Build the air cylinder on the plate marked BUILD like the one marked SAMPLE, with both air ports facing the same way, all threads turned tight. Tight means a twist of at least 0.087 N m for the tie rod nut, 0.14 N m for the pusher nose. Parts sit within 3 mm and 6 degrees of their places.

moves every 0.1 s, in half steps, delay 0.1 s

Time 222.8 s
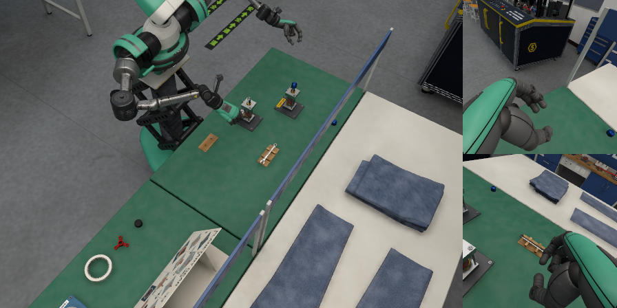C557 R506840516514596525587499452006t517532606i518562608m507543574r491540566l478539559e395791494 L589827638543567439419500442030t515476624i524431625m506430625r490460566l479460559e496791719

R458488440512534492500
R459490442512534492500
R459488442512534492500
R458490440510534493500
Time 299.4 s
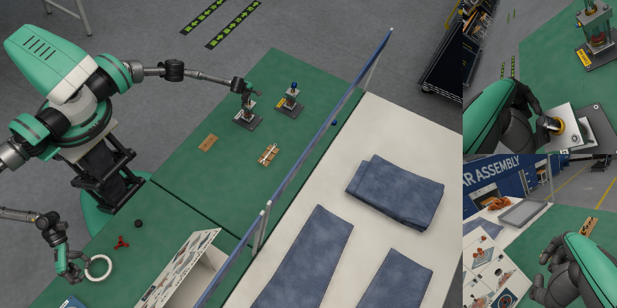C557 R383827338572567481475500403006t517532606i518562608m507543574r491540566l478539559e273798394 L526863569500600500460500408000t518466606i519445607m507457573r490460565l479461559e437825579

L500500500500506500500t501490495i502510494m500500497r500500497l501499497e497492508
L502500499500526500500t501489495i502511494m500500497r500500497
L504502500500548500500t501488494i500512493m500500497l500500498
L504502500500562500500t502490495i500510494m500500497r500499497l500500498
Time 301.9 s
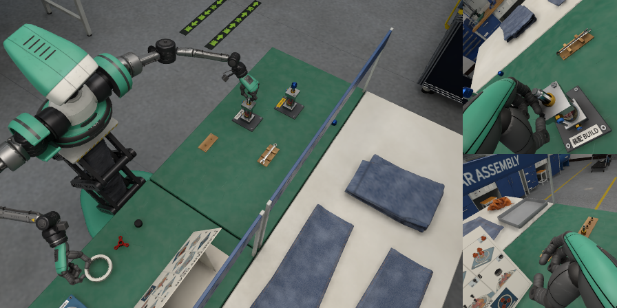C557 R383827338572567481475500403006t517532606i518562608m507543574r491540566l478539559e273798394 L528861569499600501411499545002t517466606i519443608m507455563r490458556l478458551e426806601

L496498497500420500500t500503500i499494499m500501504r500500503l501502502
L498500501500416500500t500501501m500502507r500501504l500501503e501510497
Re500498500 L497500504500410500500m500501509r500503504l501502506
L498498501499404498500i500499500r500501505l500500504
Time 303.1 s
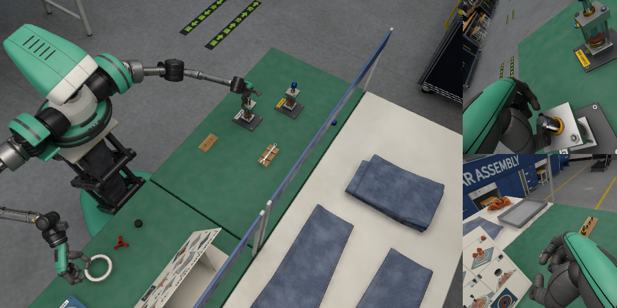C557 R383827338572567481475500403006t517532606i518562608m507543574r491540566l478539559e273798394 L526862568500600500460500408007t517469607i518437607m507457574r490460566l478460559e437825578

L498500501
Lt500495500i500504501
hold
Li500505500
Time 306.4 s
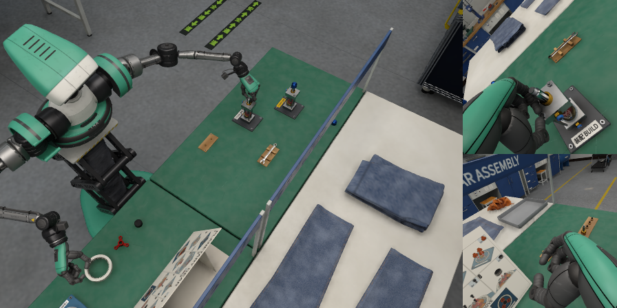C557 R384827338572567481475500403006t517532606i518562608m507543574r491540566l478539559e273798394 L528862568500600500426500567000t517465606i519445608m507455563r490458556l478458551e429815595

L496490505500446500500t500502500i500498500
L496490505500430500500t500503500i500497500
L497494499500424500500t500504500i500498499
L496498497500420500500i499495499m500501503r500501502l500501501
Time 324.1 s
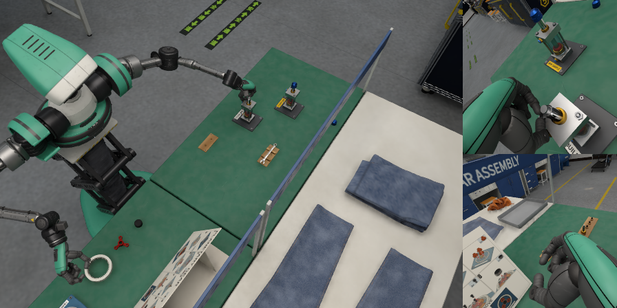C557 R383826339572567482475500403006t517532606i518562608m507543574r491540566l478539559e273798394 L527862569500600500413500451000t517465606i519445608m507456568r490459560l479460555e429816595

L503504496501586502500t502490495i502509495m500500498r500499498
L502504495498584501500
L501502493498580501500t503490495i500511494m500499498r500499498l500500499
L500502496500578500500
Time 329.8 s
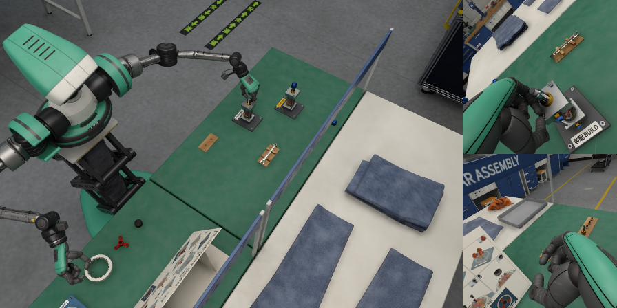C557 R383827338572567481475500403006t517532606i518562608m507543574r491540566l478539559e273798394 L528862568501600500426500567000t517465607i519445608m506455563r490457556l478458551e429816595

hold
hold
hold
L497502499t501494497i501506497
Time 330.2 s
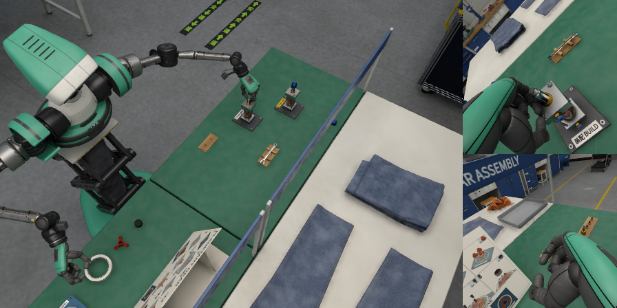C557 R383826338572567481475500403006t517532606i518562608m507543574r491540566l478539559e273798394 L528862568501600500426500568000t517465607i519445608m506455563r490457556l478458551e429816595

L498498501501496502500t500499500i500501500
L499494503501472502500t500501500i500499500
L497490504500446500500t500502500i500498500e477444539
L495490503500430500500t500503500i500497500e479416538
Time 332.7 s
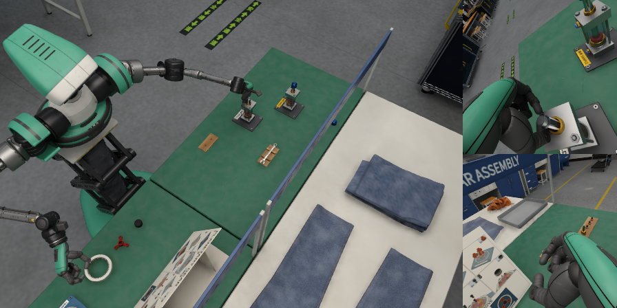C557 R383827338572567481475500403006t517532606i518562608m507543574r491540566l478539559e273798394 L526862569499600500460500408001t518467607i519445609m506457574r490460566l478461559e437824579

Li500503497m500500497r500500498l501500498
Lt500495499i501504498r500500497
Lt500496498i501505497m500500497r500500497l500500497
L503502501500512500500t500495498i501507497m500500497r500500497
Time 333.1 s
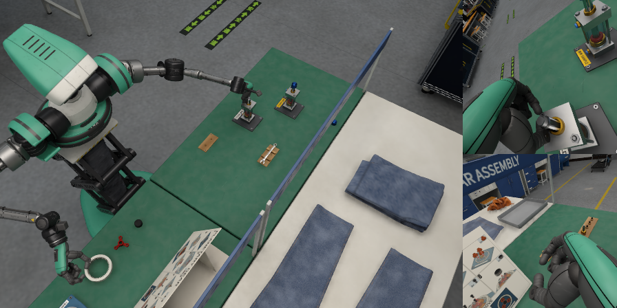C557 R383827338572567481475500403006t517532606i518562608m507543574r491540566l478539559e273798394 L526862569499600500460500408000t518466606i519445608m506457572r490460564l479461558e438824579

L504502500500534500500t500494497i501508496m500500497r500500497l500500498
L505502502500554500500t502493497m500500497l500499498
L505504502500566500500i502508495m500500497r500499498
L504504500500572500500t503492496i502509495l500499498
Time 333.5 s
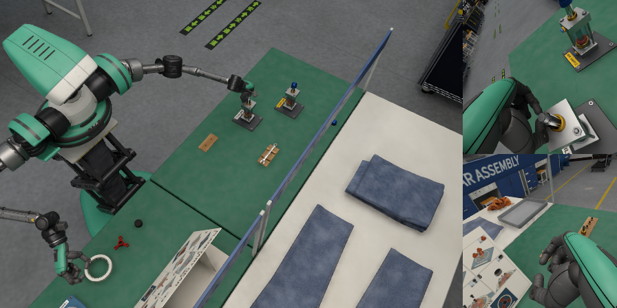C557 R383826338572567482475500403006t517532606i518562608m507543574r491540566l478539559e273798394 L527862569500600500435500424000t516466606i519446608m506456568r490460561l479460555e432821589

L504504500500578500500t503491495m500499498
L504504498498584501500i501510494r500499498
L501504497498586501500t503490495e477422543
L500504496498584501500t503489494i501511493m500500499l500500499
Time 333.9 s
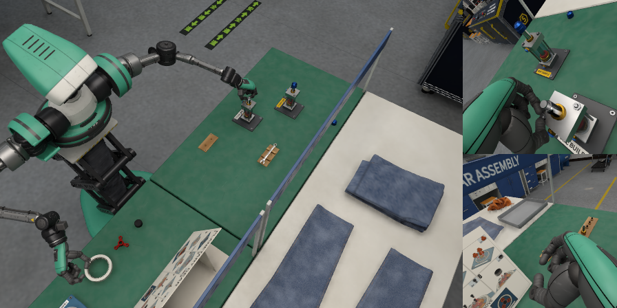C557 R383826339572567482475500403006t517532606i518562608m507543574r491540566l478539559e273798394 L528862569500600500404500473000t516465606i521446608m506456566r490459559l478459553e426808600

L499504494500582500500i500512493r499499499e495450512
L500502496500578500500
L502502499500574500500t504488493i503513492m500500498r499499499l500499499
L500502500500568500500
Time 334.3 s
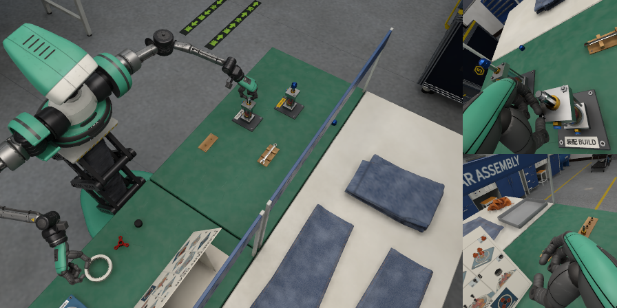C557 R383826338572567481475500403006t517532606i518562608m507543574r491540566l478539559e273797394 L528862569499600500403499526000t517465606i519445608m506456565r490458558l478459552e425804601

L500504500500562500500
L499504498500548500500t502487493m500499499r500499499
L499504498500526500500
L497504499
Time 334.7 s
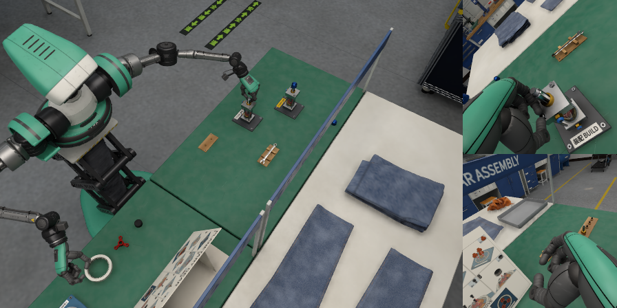C557 R383827338572567481475500403006t517532606i518562608m507543574r491540566l478539559e273797394 L529862568500600500424500565000t518465607i519446608m506455563r489457557l478458552e429815595

hold
hold
L498500501t501493496i501507496
L498498501501494502500t500499500i500501500
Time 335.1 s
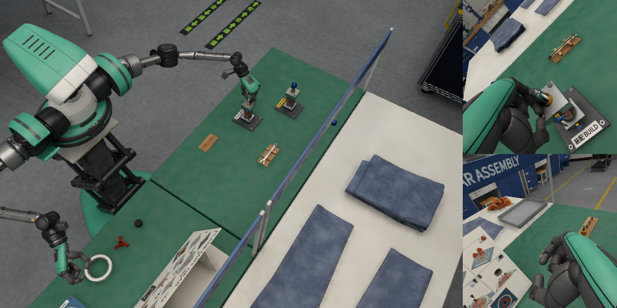C557 R383827338572567481475500403006t517532606i518562608m507543574r491540566l478539559e273797394 L529862568500600500427500568000t517465607i519446608m506455563r490457556l478458552e430816594

L497494504500470500500t500501500i500499500
L496490506500446500500t500502500i500498500
L495490503500430500500t500503500i500497500e481420537
L496494497500424500500t500504500i500497499m500500501r500500501e489414519
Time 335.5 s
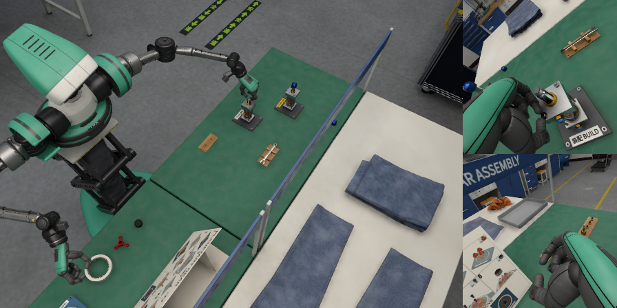C557 R383826339572567481475500403006t517532606i518562608m507543574r491540566l478539559e274798394 L528861570500600501407499538003t517467607i519444608m506455563r490457556l478458552e425806601

L495500496500420500500i499493500m500501505r500501502l500501501
L498502501498414501500t500501500m500501506r500503504l501503503
L499508503500416500500i499497500m500500506r500501503l500501503
L501508502499424498500m500500506r501503504l501501505
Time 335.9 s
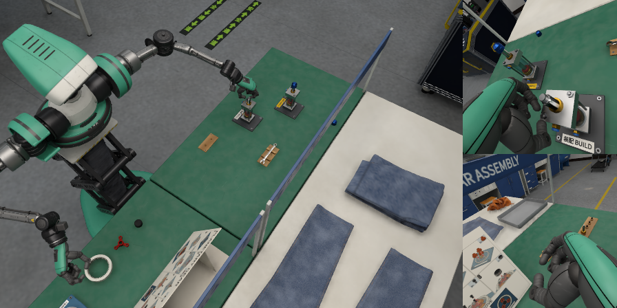C557 R383827338572567481475500403006t517532606i518562608m507543574r491540566l478539559e273798394 L527862569499600500402499478008t517469606i518437608m506456568r490459560l478460554e426807600

L500504500499450498500m500501505r501502504l501500504
L499502498500478500500m500501504l501501504
L497500499r500500502l500500502
L498500501l500500502
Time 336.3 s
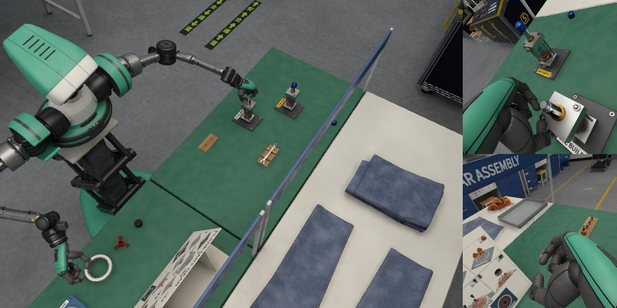C557 R383827338572567481475500403006t517532606i518562608m507543574r491540566l478539559e273798394 L527862569500600500410500457007t517469606i518437608m507457574r491461564l479461559e428814597

Lr499499501
Lr499499501
Lt501496500i501505500r500499502
Lt501495500i501506500
Lr500500501
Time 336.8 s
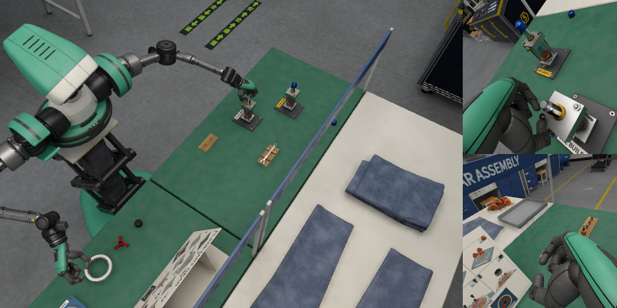C557 R383827338572567481475500403006t517532606i518562608m507543574r491540566l478539559e273798394 L527862569500600500410500457004t517467607i518440608m507457574r490460566l479461560e428814597

Li501506500
Lt500503500i501506500
hold
Lt500498498i500503497r500500499l500500499
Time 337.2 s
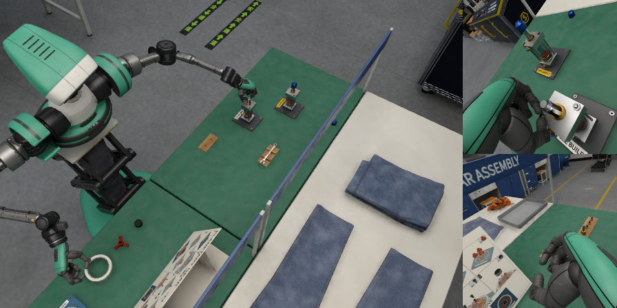C557 R383826338572567481475500403006t517532606i518562608m507543574r491540566l478539559e273798394 L527862569500600500410500457000t518466607i519445609m507457574r490460566l479461560e428814597

Lm500500499r500500498l500500498
Lt500495498i500504497m500500498
Lt500495498m500500497r500499498l501500498
Li501506497r500499498
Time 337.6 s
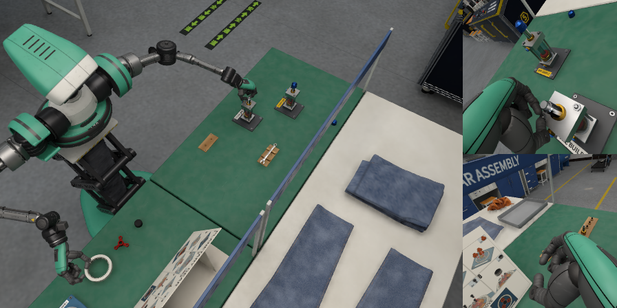C557 R383827338572567481475500403006t517532606i518562608m507543574r491540566l478539559e273798394 L527862569500600500410500457000t518466606i519445608m507456573r490460564l478461558e428814597

L500504500t500495497i501507496m500500498l500500498
L500506500t501494497r500500498
L497508499t501493497i502508496m500500499
hold
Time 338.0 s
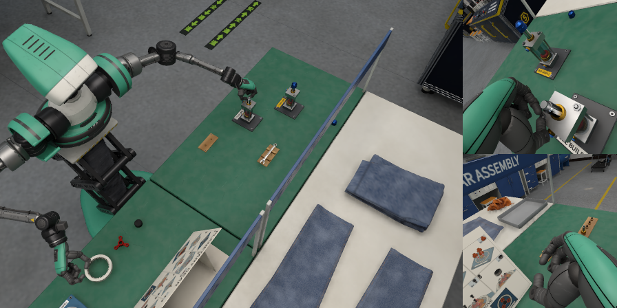C557 R383826338572567481475500403006t517532606i518562608m507543574r491540566l478539559e273798394 L527862569500600500410500457000t518466606i519445608m507456570r490459562l478461556e428814597

L497508499t501492496i502509495m500500499l501499499
L496508497
Lt500491495i500510494m500500498r500499499
hold
L496508497501504502500t501490495i501511494r500499499l500500499
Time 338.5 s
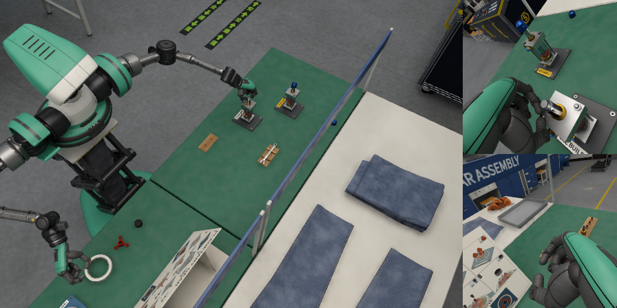C557 R383827338572567481475500403006t517532606i518562608m507543574r491540566l478539559e274798394 L527862569500600500410500456000t518465606i520445608m507456569r490459561l479460555e428814597

L498508496501510502500
L498508496500514500500t501488494i502512493m500500499r500500499
L498508496500516500500
L497508495501520502500t501487493i503514492r500500499l500500499
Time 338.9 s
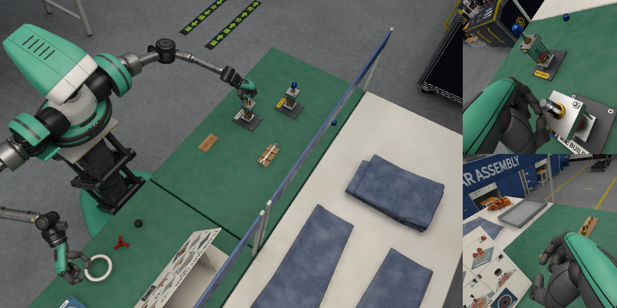C557 R383826339572567481475500403006t517532606i518562608m507543574r491540566l478539559e273798394 L527862569500600500407500464000t518465606i519445608m507456567r490459560l479460554e427812598

L499508494501528502500
L499508494500534500500t501486492i503515490m500500499r500499499
L497508495500538500500
L497510495501538502500
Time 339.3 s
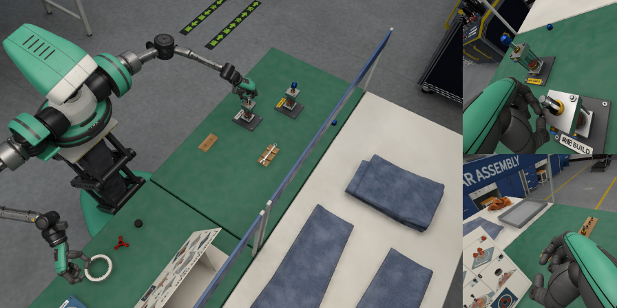C557 R383826339572567481475500403006t517532606i518562608m507543574r491540566l478539559e274798394 L528862569501600500401501487000t518465606i519445608m507456566r490458559l478460554e426806601

L496510493501538502500t502485491i503517489m500499499r499500499l500499499
L495508494499538503500
L495508494499538503500t502484490i503518488
L495508494500538500500
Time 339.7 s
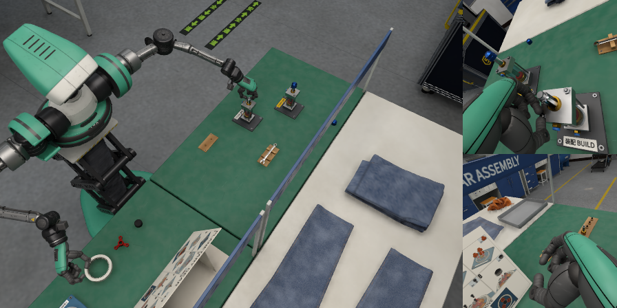C557 R384826339572567481475500403006t517532606i518562608m507543574r491540566l478539559e273798394 L528862569500600500401500511000t518465606i519445608m507455566r490458558l478459553e425801601

L495508494500538500500t502482489i504518487m500500499r500500499
L495508494500538500500e501524497
L495508496500538500500t502481488i504519486r500499499l501500499
L495508496501534502500
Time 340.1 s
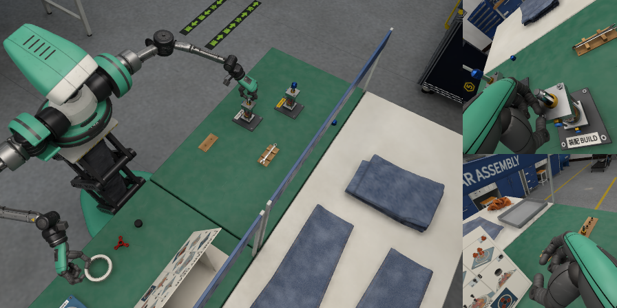C557 R384826339572567481475500403006t517532606i518562608m507543574r491540566l478539559e273798394 L528862569501600500407501538000t518465606i519445608m507455565r490458558l478459553e425803601

L494508496501524502500i505520485m500500499r500499499
Lt503480487i505521485l500500499
hold
hold
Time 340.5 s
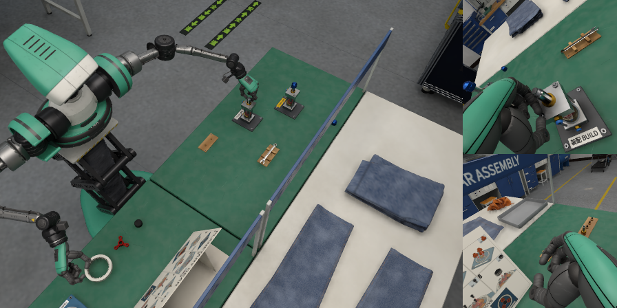C557 R384826338572567481475500403006t517532606i518562608m507543574r491540566l478539559e273798394 L528862569500600500413500550000t518465606i519445608m507455564r490457557l478459551e426809600

L496502497t501486492i503515491
L499498498501498502500t500497498i501504498
L498494501500476500500t500501500i500499500
L498492501502452499500t500502500i500498500
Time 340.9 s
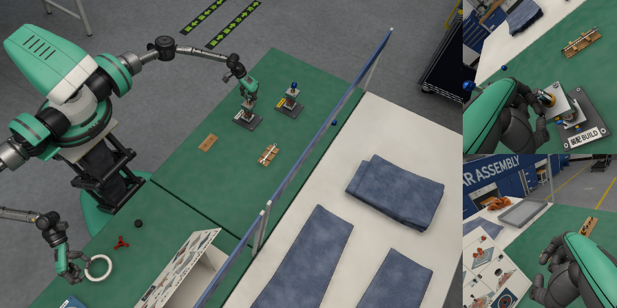C557 R384827338572567481475500403006t517532606i518562608m507543574r491540566l478539559e273798394 L528862569500600500410500543000t518465606i519445609m507455564r490457557l478459551e426807600

L496492502502436499500t500503500i499497500
L496496500500426500500t500504500i499496500m500500501r500501501l500500501
L498500501500422500500t500504500i499494499m500501505r500502504l501502503
L501504502499422498500t500501500m500501507r500500504l501502505
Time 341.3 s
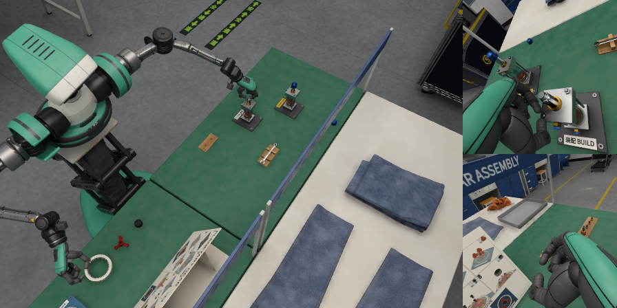C557 R383826338572567481475500403006t517532606i518562608m507543574r491540566l478539559e273798394 L527861569499600501400499493006t518469606i518440608m507456565r490458558l478459552e425803601

L501506502499428498500m500501507r500501504l500501503
L497506499500438500500m499500505l500500502
L498504496500462500500m499500504r500500502l500500502
Lr500500502
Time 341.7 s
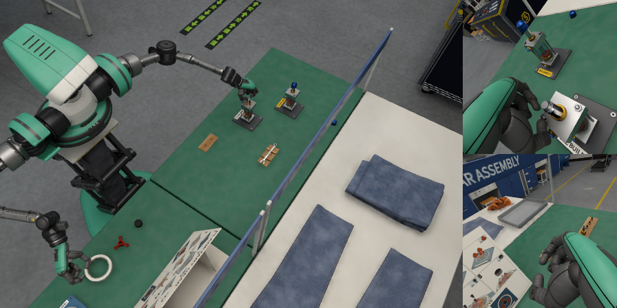C557 R383827338572567481475500403006t517532606i518562608m507543574r491540566l478539559e273798394 L528862569500600500413500451007t518468606i518437608m506457573r490459562l478461556e428815596

Lr500500502
Lr500500502l501500502
Lr500500502
L498494501501496502500
L498490501501492502500r500501501l500500501
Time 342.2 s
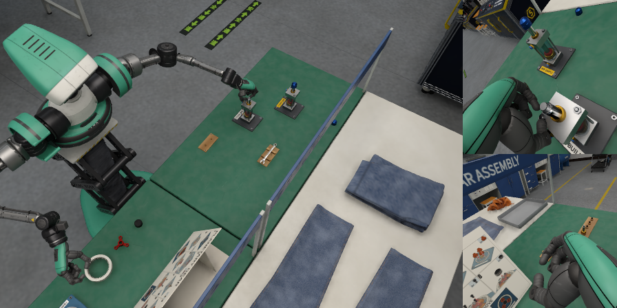C557 R383826338572567481475500403006t517532606i518562608m507543574r491540566l478539559e273798394 L527862569500600500413500451007t518468606i518437608m506457574r490459565l479461558e429816595

L498494501500490500500
L498500501500488500500
L500506500500488500500
L500508500500490500500
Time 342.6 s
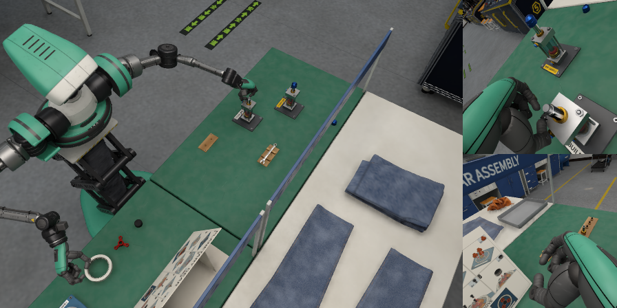C557 R383826338572567481475500403006t517532606i518562608m507543574r491540566l478539559e273798394 L527862569500600500418500443007t518468606i518437608m506457574r490459566l478461559e430818594

L500506500
hold
hold
hold
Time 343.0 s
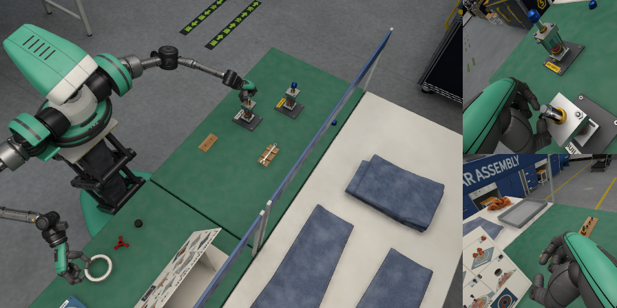C557 R383826338572567481475500403006t517532606i518562608m507543574r491540566l478539559e273798394 L527863569500600500419500441007t518468606i518437608m506457574r490459566l478461559e430818593

Lt500495500i501505500
hold
Li501505500
Lt500502500i500505500
Li500505500
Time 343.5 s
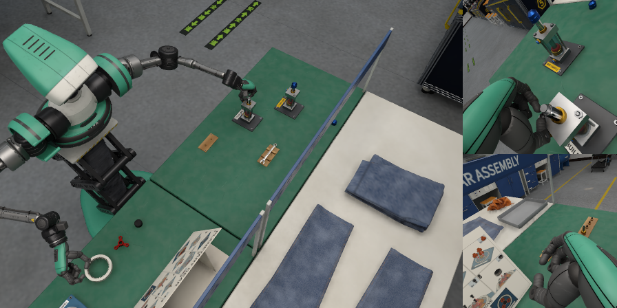C557 R383827338572567481475500403006t517532606i518562608m507543574r491540566l478539559e273798394 L527862569500600500419500441001t518465607i519442608m506457574r490459566l478461559e430818593

Li500505500
Lt500501500
Lt501494497i501505497m500500499r500500499l501500499
Lt501490495i502508494m500500497r500500497l501500498
Lt501494498i501504497l501500497
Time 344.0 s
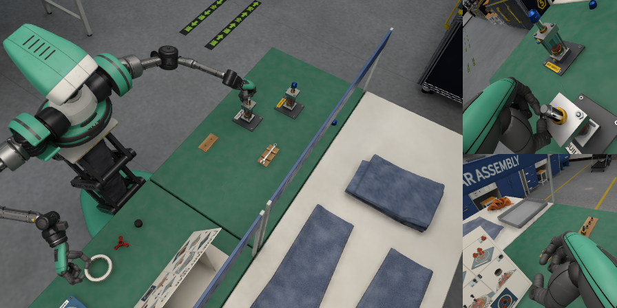C557 R383826338572567481475500403006t517532606i518562608m507543574r491540566l478539559e273798394 L527863569500600500419500441000t518467606i519446608m506457573r490459565l479461559e430818593

Lt500493498i501506497m500500497r500500497
L500504500t500493497i501507496l500499499
L499506498l500499499
Lt501492496i502508495m500499499r500499499
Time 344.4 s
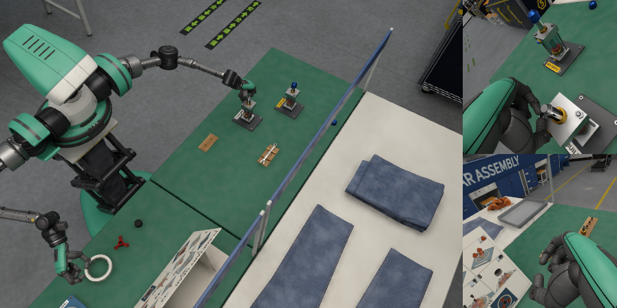C557 R383826338572567481475500403006t517532606i518562608m507543574r491540566l478539559e273798394 L527863569500600500419500441000t518466606i519446608m506457570r490459562l479460556e430818593

L496508497
Lt501491495i501509494m500500499l500500499
hold
Lt501490495i499511493m500500499r500500499
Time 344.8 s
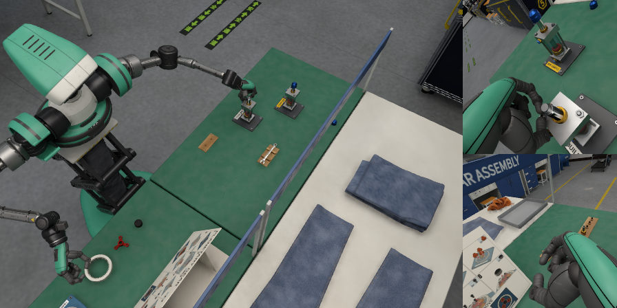C557 R383826339572567481475500403006t517532606i518562608m507543574r491540566l478539559e274798394 L527863570500600500420500441000t518465606i522445608m506456569r490459561l478460555e430818593

hold
L500506496501504502500
L498506496501510502500t502489494i502513492m500500499r500500499l500500499
L498506496500514500500
